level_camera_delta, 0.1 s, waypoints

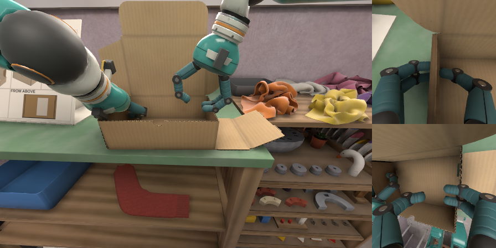R 20 119 313, -35 93 11, 93 36 0, 31, tips 0 -24 129, 12 25 132, -12 25 131. L -164 164 348, -3 69 72, 100 5 0, 10, tips 0 17 128, 12 -10 130, -12 -10 130. Base. Head 0 29. Camera 1040, 0 48 88, 100 0 0

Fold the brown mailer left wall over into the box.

R552486501500501500499t500500501i500498498m500499499 L499524501503500500499t500501501i500501500m500501500 B501499500 E498497
